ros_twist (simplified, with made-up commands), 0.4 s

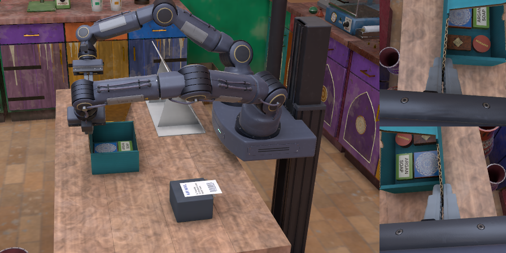R 648 -103 192, 0 62 -79, 100 0 0, 2. L 649 220 191, -1 -61 -79, -100 2 0, 2. Base. Camera 596 1724 923, -16 -89 -44, -99 17 2

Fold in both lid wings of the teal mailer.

right_twist: {linear: {x: -0.044, y: 0.007, z: 0.000}, angular: {x: 0.00, y: -0.03, z: -0.69}}
right_gripper: {position: 0.000}
left_twist: {linear: {x: -0.035, y: -0.007, z: 0.000}, angular: {x: 0.01, y: 0.00, z: 0.66}}
left_gripper: {position: 0.000}
cmd_vel: {linear: {x: 0.000, y: 0.000}, angular: {z: 0.000}}
